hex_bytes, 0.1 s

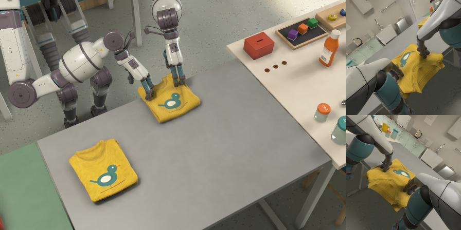R -153 1403 1271, 1 100 -1, 70 -1 -71, 100, tips 21 -2 153, 30 118 155, 6 118 154. L -8 1402 1354, 1 100 -1, -35 1 94, 100, tips 21 2 153, 30 -118 155, 6 -118 154. Base. Camera 1432, -1 78 62, 100 1 0

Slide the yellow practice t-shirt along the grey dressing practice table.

7FA7F77FE7AF7FD8002A280080080080D80C8008008008008028037FC842801800294800800800800800800800800800800800800
